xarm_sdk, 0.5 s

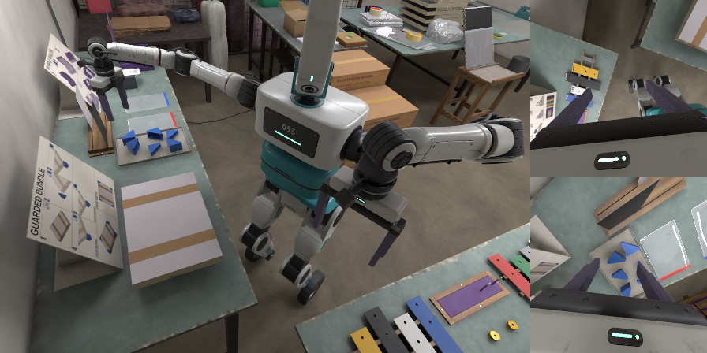R 338 -710 194, 0 0 -100, -92 -40 0, 88. L 376 324 369, 0 0 -100, 0 -100 0, 128. Base. Camera 787 396 904, -57 -42 -70, -64 76 7
right.set_servo_cartesian([337.8, -710.0, 194.4, -179.8, 0.1, -66.7])
right.set_gripper_position(584)
left.set_servo_cartesian([376.4, 324.4, 369.1, 179.9, 0.0, 0.0])
left.set_gripper_position(850)
base.move(0.0, 0.0, 0.0)

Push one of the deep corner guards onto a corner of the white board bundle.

right.set_servo_cartesian([309.3, -741.9, 96.9, -179.8, 0.0, -74.0])
left.set_servo_cartesian([376.4, 324.4, 369.1, 180.0, 0.0, 0.0])
